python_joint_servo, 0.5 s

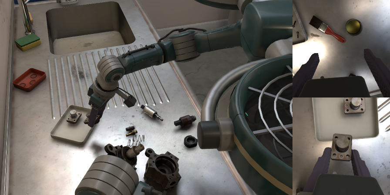R joints 61 24 -59 62 42 -82 60, 495 -224 82, 29 -16 -94, -49 -87 0, 35. L joints 83 47 -57 75 77 -116 24, 395 301 258, 0 0 -100, 0 -100 0, 80. Torso joints 663. Camera 356 523 814, -2 -75 -66, -100 3 -1
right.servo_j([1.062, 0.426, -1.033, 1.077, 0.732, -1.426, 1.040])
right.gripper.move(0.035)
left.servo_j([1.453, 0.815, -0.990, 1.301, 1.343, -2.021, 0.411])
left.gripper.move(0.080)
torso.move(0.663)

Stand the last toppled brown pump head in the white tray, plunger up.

right.servo_j([0.963, 0.393, -1.133, 0.990, 0.398, -1.022, 1.121])
right.gripper.move(0.026)
